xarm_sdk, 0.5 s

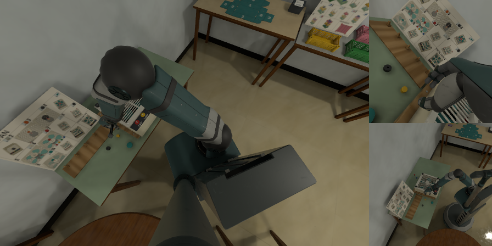R 373 454 881, -2 1 -100, 62 79 0, 33, tips 15 23 124, 24 71 125, 6 71 125. Base. Camera -8 152 1573, 34 -13 -93, -37 -93 0
arm.set_servo_cartesian([372.8, 453.6, 881.2, -179.9, -1.3, 141.9])
arm.set_gripper_position(294)
arm.move_thumb(15.1, 22.7, 124.3)
arm.move_index(23.7, 71.0, 125.4)
arm.move_middle(6.4, 70.8, 125.4)
base.move(0.0, 0.0, 0.0)

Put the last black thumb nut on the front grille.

arm.set_servo_cartesian([316.9, 547.1, 836.4, -180.3, 0.0, 153.0])
arm.set_gripper_position(290)
arm.move_thumb(15.1, 23.1, 124.6)
arm.move_index(23.7, 70.8, 125.5)
arm.move_middle(6.2, 70.4, 125.0)
